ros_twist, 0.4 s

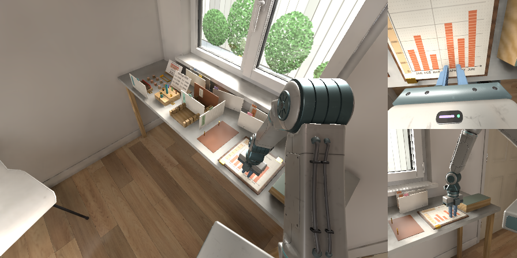R 462 197 789, 1 1 -100, -28 -96 -1, 19. Base. Camera -10 192 1540, 57 36 -74, 53 -85 0

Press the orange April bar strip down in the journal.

twist: {linear: {x: 0.090, y: -0.003, z: 0.012}, angular: {x: 0.07, y: -0.01, z: 0.00}}
gripper: {position: 0.019}
cmd_vel: {linear: {x: 0.000, y: 0.000}, angular: {z: 0.000}}
